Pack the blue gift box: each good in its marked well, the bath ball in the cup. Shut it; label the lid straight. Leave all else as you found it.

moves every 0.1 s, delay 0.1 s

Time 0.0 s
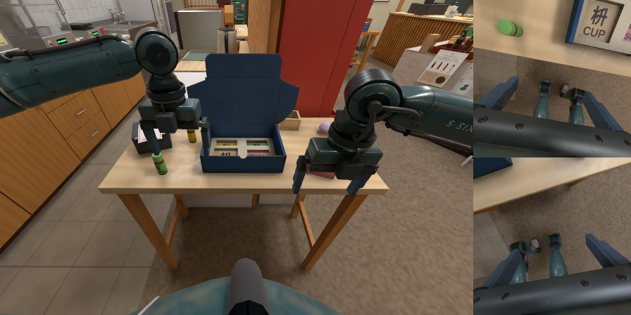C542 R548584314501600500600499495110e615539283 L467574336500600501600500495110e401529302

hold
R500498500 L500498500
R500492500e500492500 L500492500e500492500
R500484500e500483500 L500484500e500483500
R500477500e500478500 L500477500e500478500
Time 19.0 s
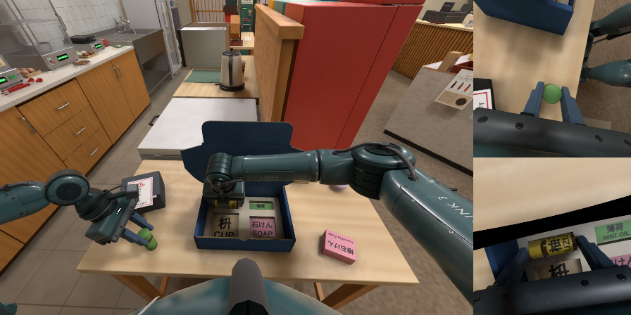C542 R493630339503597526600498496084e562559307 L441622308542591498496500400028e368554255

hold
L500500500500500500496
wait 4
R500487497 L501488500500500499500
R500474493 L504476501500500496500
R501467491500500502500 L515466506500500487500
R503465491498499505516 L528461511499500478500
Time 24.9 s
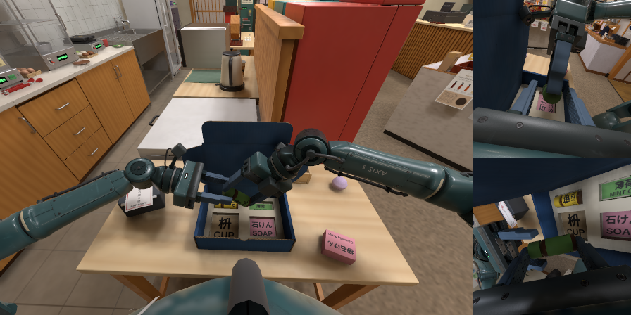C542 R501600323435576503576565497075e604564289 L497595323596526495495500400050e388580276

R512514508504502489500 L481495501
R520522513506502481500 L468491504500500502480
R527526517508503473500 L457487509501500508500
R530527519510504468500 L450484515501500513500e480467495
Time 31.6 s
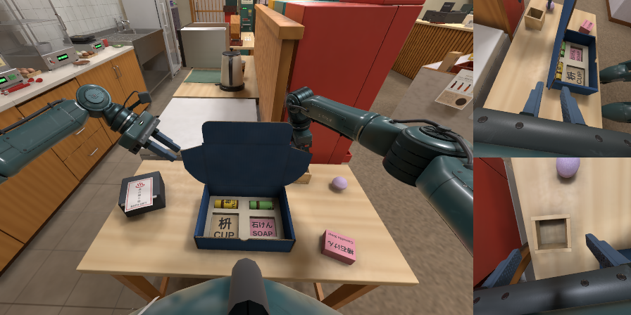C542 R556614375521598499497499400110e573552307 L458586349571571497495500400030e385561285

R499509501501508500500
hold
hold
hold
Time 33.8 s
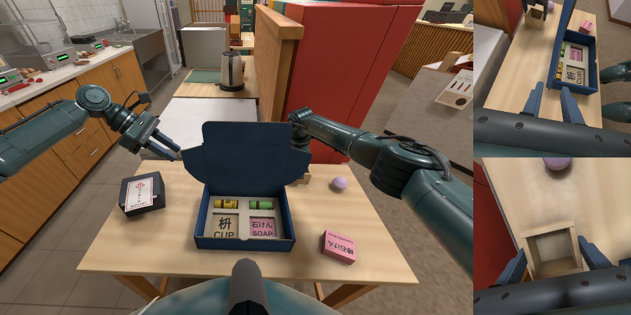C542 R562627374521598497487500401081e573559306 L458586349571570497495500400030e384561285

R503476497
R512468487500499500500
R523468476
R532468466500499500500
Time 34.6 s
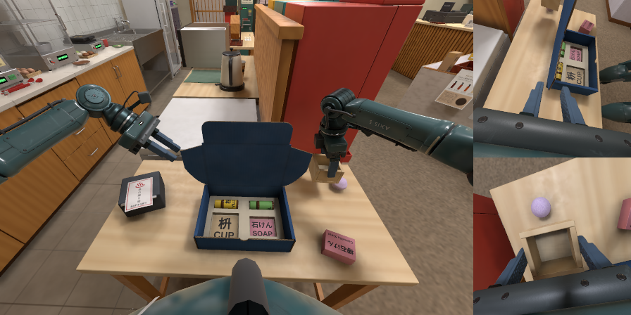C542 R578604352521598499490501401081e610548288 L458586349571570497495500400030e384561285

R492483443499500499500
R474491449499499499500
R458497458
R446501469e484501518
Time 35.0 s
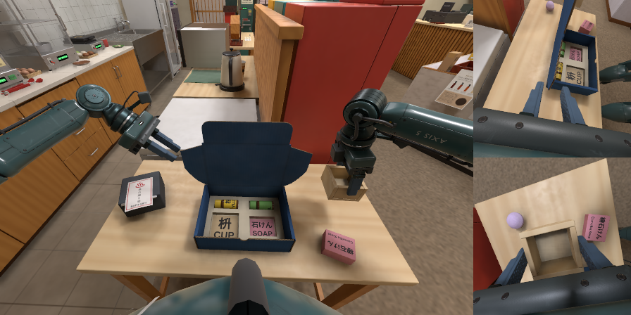C542 R571598330522598499491501400081e616547282 L458586349571570497495500400030e384561286

R439503479499499500500e472496529
R435505486e462492535
R435506491499499500500
R436507494499499500500e451500532
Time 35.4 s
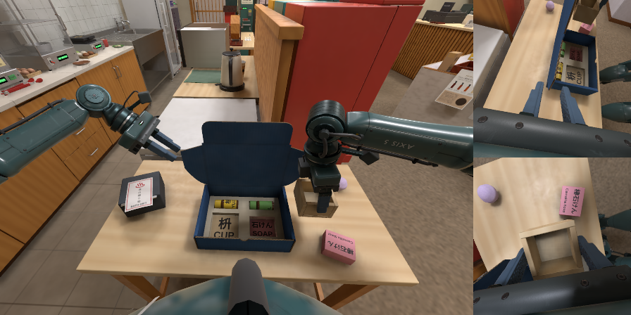C542 R545599322522598499492501400081e600544296 L458586349571571497495500400030e384561286

R436507496499498501500e445493529
R436509498
R436510498500499500500
R438512498500498500500
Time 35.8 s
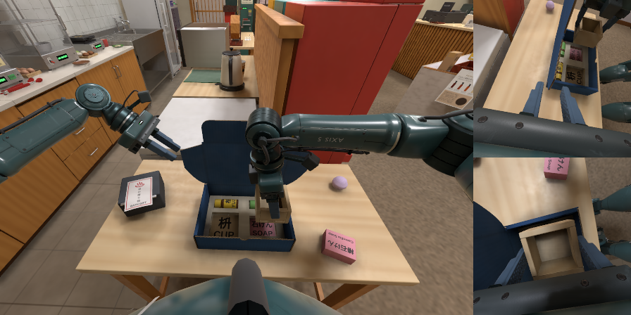C542 R518602321522597498494500400081e575544307 L458586349571571497495500400030e384560286

R443514498
R456518499
R471521500
R487524500
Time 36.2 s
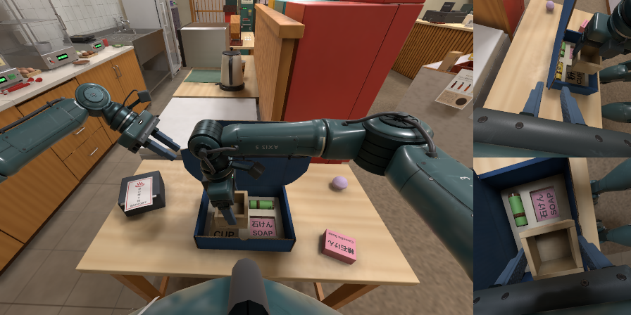C542 R496609320523597499495500400081e556549309 L458586349571570497495500400030e385560286

R497523500
R500515500
hold
hold
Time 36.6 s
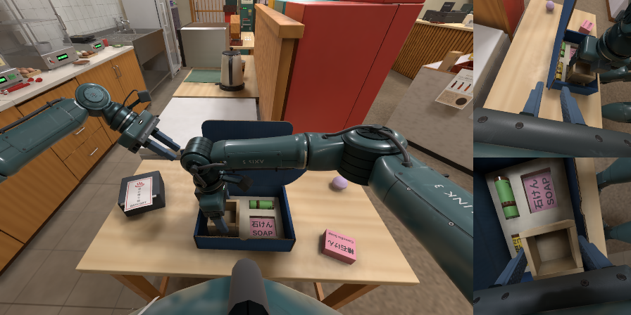C542 R494617320522597499495500400081e555552308 L458586349571570497495500400030e384560286

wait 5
R500501501
R499503502500500501500
R498505501500500502500
R499505501
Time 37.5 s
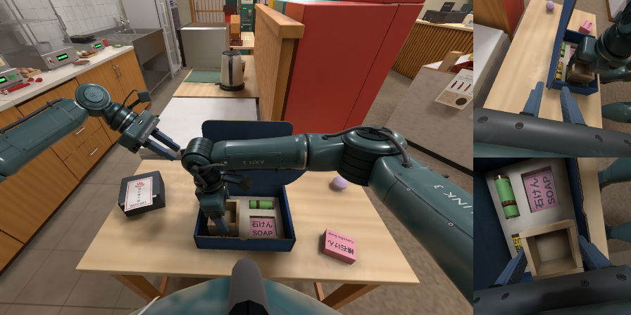C542 R494618321521598499495500400081e555553308 L458586349571570497495500400030e384560286

R499505500501500501500
R499506500
R500506500
R500505501
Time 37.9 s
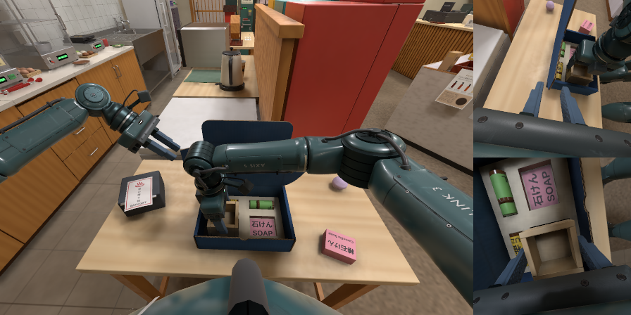C542 R493620321520598500495501400081e555554308 L458586349571570497495500400030e384560286

R500505500
R500506499
R500499500
R500498500
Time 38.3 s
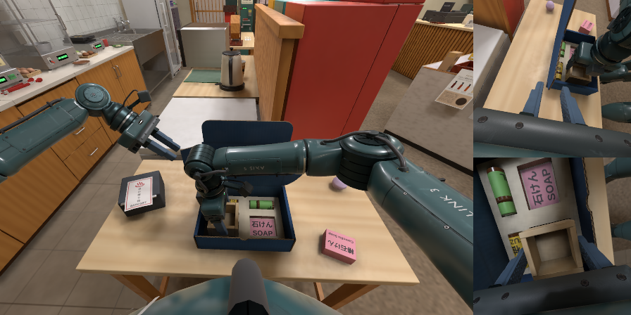C542 R493622321520598501495502400082e555554308 L458586349571570497495500400030e384560286

R500499500
hold
hold
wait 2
R500498499
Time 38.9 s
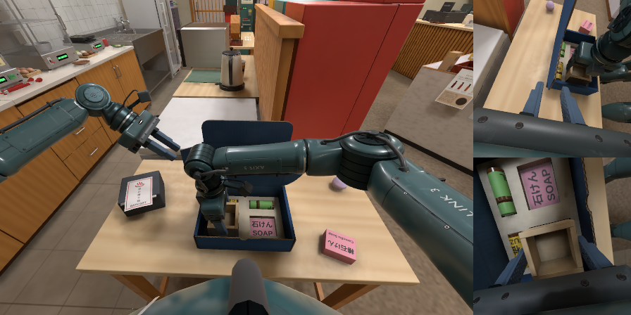C542 R493621321520598500495501400082e555554308 L458586349571570497495500400030e384560286

R500497499499500500500
R500499499
R500502499499500501500
R500504499
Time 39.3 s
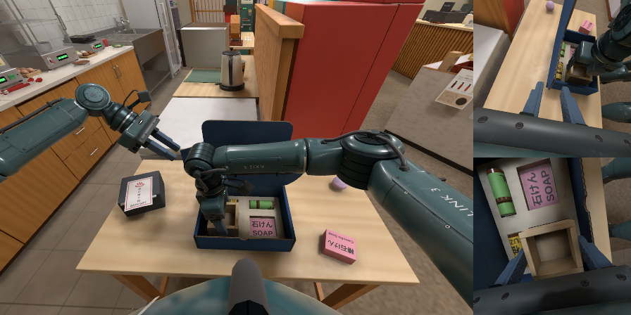C542 R493621320519598499495500400082e555554308 L458586349571570497495500400030e384560286

R500505500
R499505500
R499505500
R500505500
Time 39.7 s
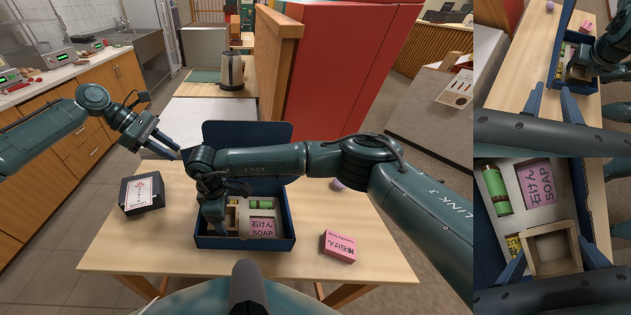C542 R493623320519598499495499400082e555556308 L458586349571570497495500400030e384560286

R500504500
R500502500
hold
hold
R500500501
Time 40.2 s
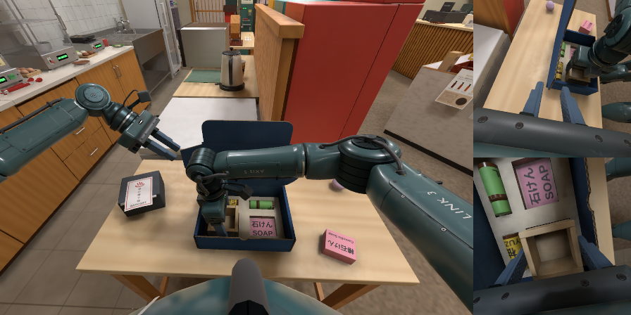C542 R493624320519598499495499400082e555556308 L458586349571570497495500400030e384560286

R500500502
R500500502
R500500502
hold
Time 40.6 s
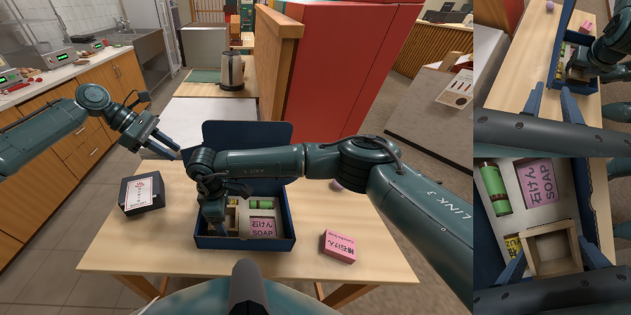C542 R493624321519598498495499400082e555556308 L458586349571570497495500400030e384560286

hold
hold
R500500499500500500507
hold
hold
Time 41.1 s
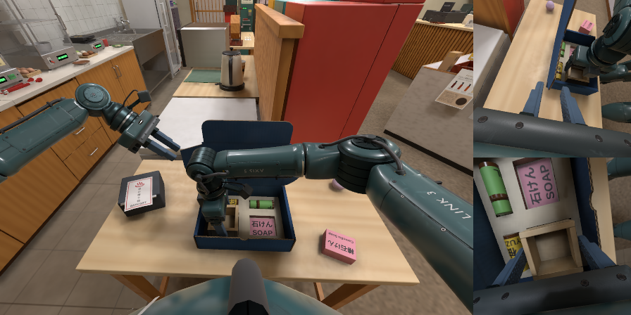C542 R493624321519598498495499400089e555556308 L458586349571570497495500400030e384560286

hold
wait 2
R500487500
R502474500500501500496
R512470498501504500500
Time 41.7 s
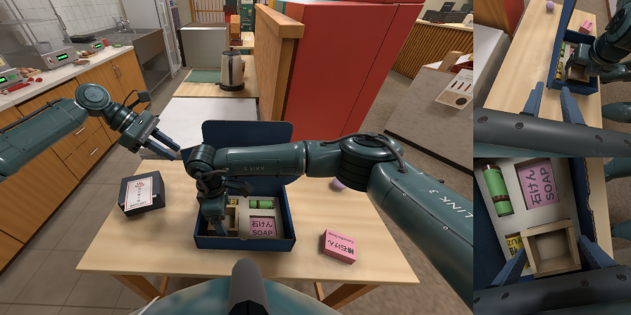C542 R493619321519598498495499400084e556553308 L458586349571570497495500400030e384560286

R524474494500507499500
R540478491500511499500
R553483488499514499500
R560490487499511499500
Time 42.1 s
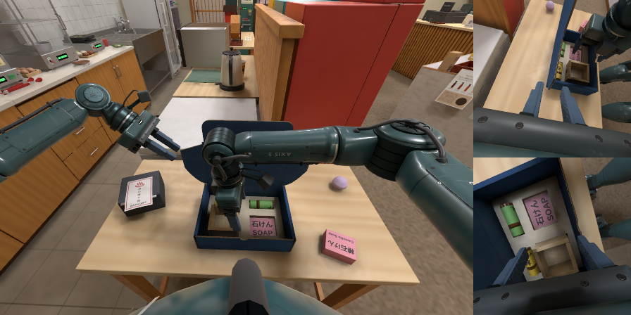C542 R509609317519598496479500402085e573548307 L458586349571570497495500400030e384560286

R562496487500506500500
R563502487500504499500
R564507488499504499500
R563512489499505499500
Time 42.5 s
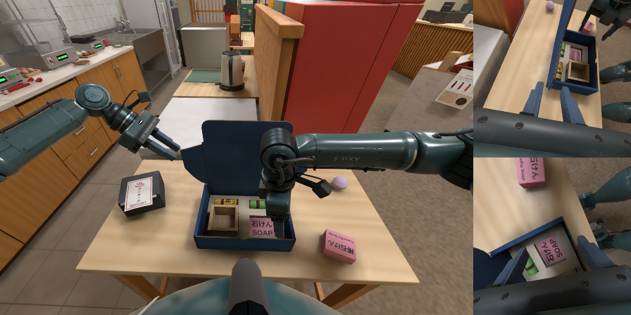C542 R536609311519598494472500404085e598548297 L458586349571570497495500400030e384560286

R562514490500506499500
R560516491500507499500
R556516491500507499500
R543516493499505499500
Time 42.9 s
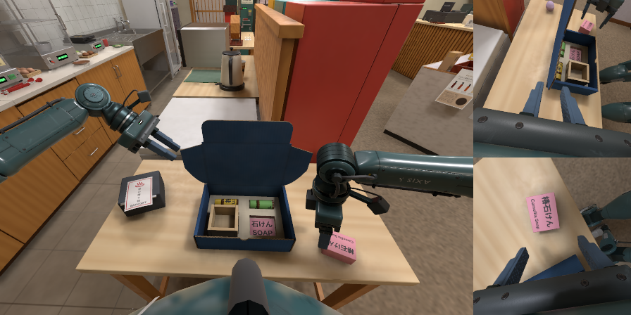C542 R562616307519598492462500407085e618549279 L458586349571570497495500400030e384560286

R527514495500503500500
R513509498
hold
hold
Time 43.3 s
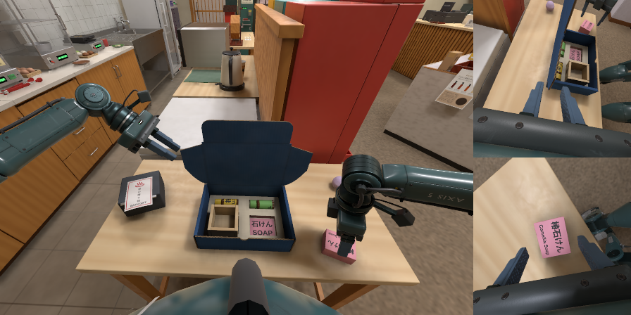C542 R569620305518598492460500408085e622550273 L458586349571570497495500400030e384560286

hold
hold
hold
R500500501
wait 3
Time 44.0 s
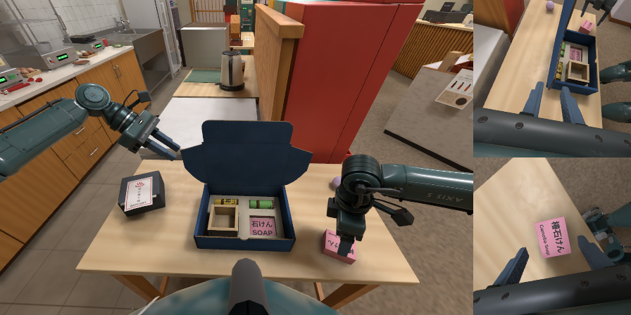C542 R569620305519598492460500408085e622550273 L458586349571570497495500400030e384560286

R501507499
R502514497
R503518497e499504500
R504518498e499503500
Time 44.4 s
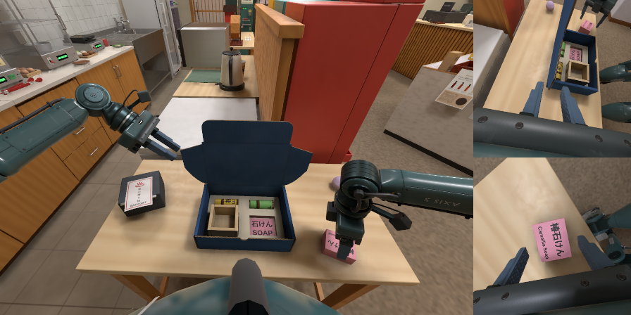C542 R570625305519598491460500408085e622551273 L458586349571570497495500400030e384560286

R503517499
R503515498
R501509499
R501503500
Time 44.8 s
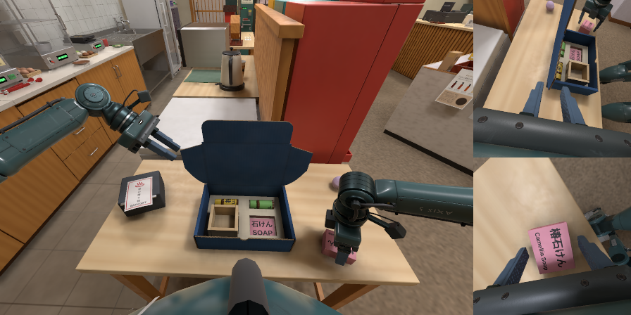C542 R571631304519598491460500408085e622553272 L458586349571570497495500400030e384560286

hold
R500500500500500500474
hold
hold
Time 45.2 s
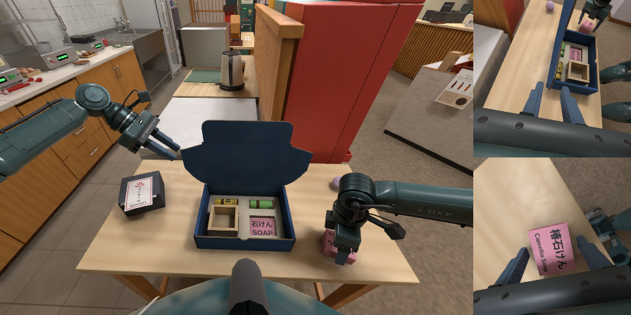C542 R571631304519598492460500408073e622553272 L458586349571570497495500400030e384560286

hold
hold
hold
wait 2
R499485500500499500500
